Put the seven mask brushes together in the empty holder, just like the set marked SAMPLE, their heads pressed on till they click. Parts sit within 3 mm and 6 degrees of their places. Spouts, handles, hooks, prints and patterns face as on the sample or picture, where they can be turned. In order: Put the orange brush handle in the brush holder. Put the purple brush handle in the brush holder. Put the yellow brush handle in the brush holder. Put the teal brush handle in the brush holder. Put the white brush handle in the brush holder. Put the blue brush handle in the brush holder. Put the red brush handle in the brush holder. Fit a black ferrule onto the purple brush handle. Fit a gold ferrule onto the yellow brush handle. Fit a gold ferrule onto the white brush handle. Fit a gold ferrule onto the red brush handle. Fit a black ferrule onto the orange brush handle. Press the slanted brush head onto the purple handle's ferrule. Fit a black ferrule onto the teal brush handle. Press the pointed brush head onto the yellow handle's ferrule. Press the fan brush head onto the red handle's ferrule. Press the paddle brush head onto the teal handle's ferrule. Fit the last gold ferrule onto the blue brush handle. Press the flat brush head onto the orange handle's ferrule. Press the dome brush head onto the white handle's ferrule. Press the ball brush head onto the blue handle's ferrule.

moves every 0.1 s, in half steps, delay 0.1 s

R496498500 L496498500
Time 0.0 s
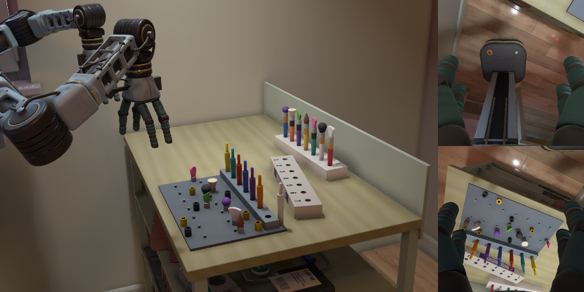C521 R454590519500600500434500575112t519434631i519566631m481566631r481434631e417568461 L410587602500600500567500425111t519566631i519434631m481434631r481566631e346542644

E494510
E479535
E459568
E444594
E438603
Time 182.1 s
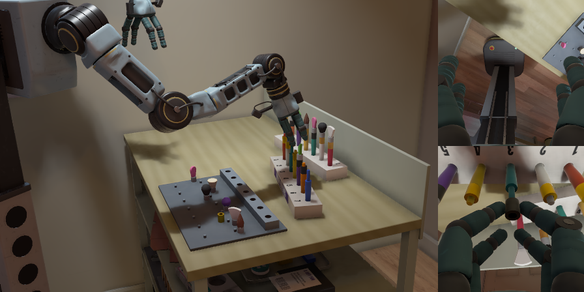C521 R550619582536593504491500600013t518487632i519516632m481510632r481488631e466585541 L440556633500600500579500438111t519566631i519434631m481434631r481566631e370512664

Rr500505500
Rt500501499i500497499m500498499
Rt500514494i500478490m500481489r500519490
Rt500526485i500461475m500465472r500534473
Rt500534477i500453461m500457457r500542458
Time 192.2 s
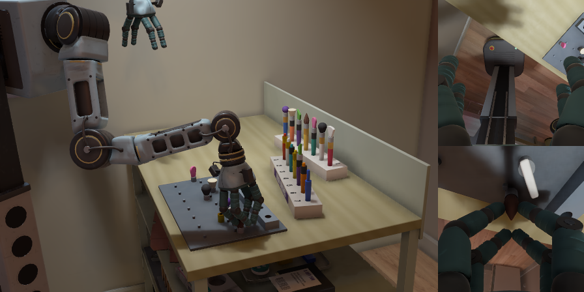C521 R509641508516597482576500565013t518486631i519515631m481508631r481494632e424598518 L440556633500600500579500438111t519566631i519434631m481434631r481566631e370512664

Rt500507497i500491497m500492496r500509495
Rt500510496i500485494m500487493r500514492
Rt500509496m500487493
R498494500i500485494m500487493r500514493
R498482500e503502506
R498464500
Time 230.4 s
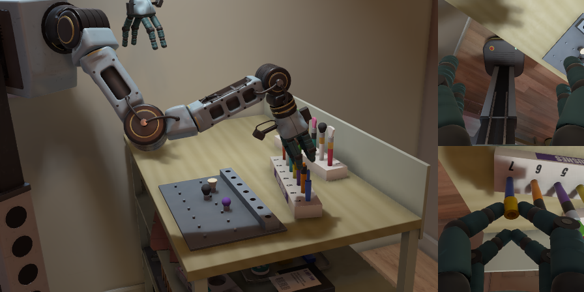C521 R549616535535593508479500598010t518487631i519514632m481506630r481494630e456585513 L440556633500600500579500438111t519566631i519434631m481434631r481566631e370512664

R527498505
hold
hold
hold
hold
hold
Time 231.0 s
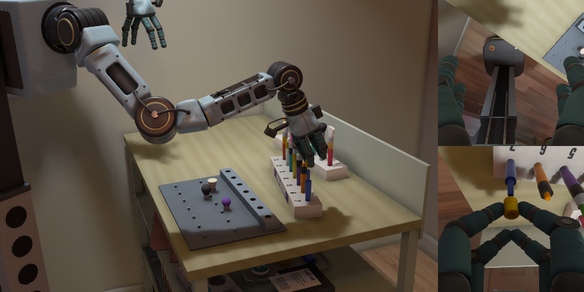C521 R554616536535593508479500598010t518487631i519514632m481506630r481494630e462582515 L440556633500600500579500438111t519566631i519434631m481434631r481566631e370512664

hold
R496502500
R494506499t500507498i500486494
R494508499
R494506499
R496506500
R496506500
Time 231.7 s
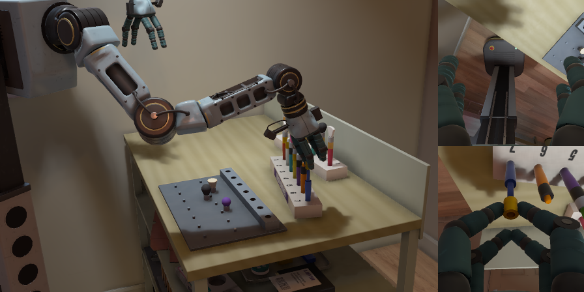C521 R554617536535593508479500598011t518487631i519513631m481506630r481494630e461582515 L440556633500600500579500438111t519566631i519434631m481434631r481566631e370512664

R496508500
R496508500
R498506500
R498506498
hold
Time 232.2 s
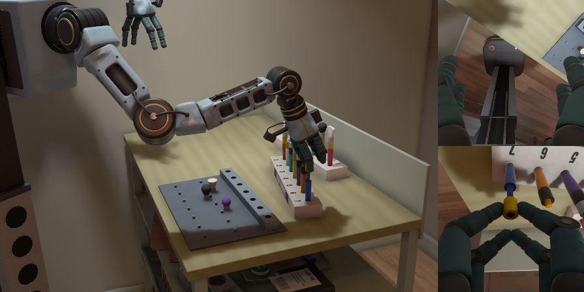C521 R554619536535593508479500598010t518487631i519513631m481506630r481495630e461582515 L440556633500600500579500438111t519566631i519434631m481434631r481566631e370512664

hold
hold
hold
Rt500516493i500475487m500479488r500521488
Rt500527485i500461472m500465473r500535473
R498502500t500533478i500454460m500458461r500541460
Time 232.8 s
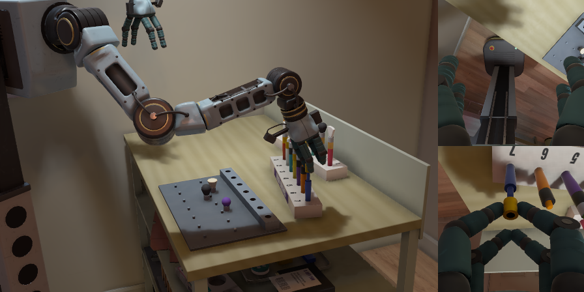C521 R554619536535593508478500598010t518487631i519513631m481506630r481495630e461582515 L440556633500600500579500438111t519566631i519434631m481434631r481566631e370512664

R498504500r500541460
R498506500t501532479m500459461
R498508500
R498510500t501531480
R498510498
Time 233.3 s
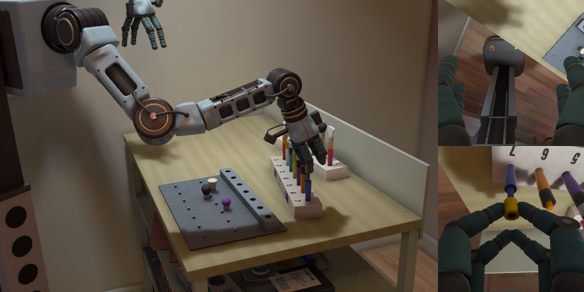C521 R554620536535593508478500598008t519489630i519512631m481505630r481496630e461583515 L440556633500600500579500438111t519566631i519434631m481434631r481566631e370512664

R498512498
R498514498
R498520500
R498524500
R498526500
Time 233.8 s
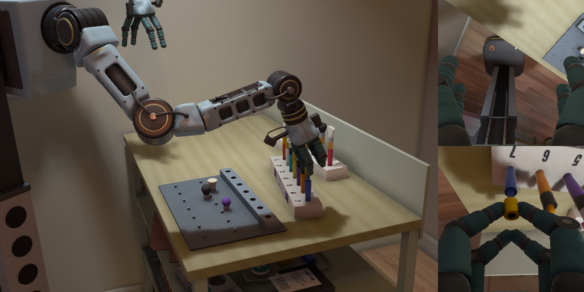C521 R554621536535593508478500598008t519489630i519512631m481505630r481496630e460583515 L440556633500600500579500438111t519566631i519434631m481434631r481566631e370512664

R500528498
R498528498
R498528498
R498522500
hold
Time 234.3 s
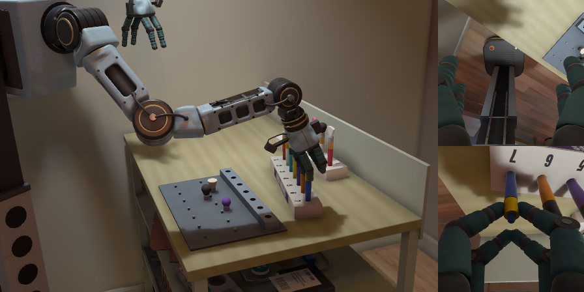C521 R554626536535593508479500598008t519489630i519512631m481505630r481496630e460583516 L440556633500600500579500438111t519566631i519434631m481434631r481566631e371512664

R498510500
R498506498i500454459
R496504498
hold
hold
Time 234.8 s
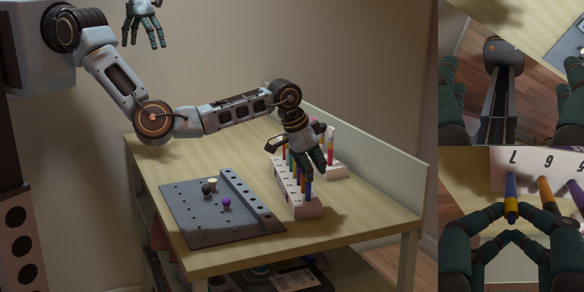C521 R554626536535593508479500598008t519489630i519512631m481505630r481496630e460583516 L440556633500600500579500438111t519566631i519434631m481434631r481566631e371512664

hold
R498498500
hold
hold
hold
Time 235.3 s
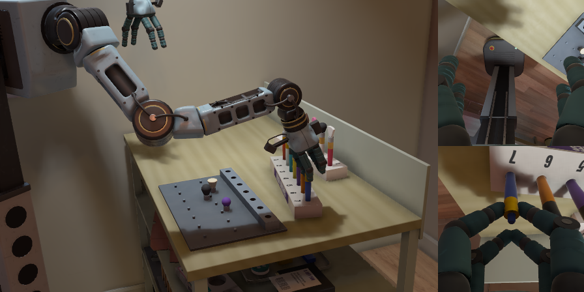C521 R554625536535593508479500598008t519489630i519512631m481505630r481496630e460584516 L440556633500600500579500438111t519566631i519434631m481434631r481566631e371512664

hold
R496498500
Rm500460461r500540460
R498498500m500461461r500539460
Rt499531481r500538461
Ri500454458m500462461
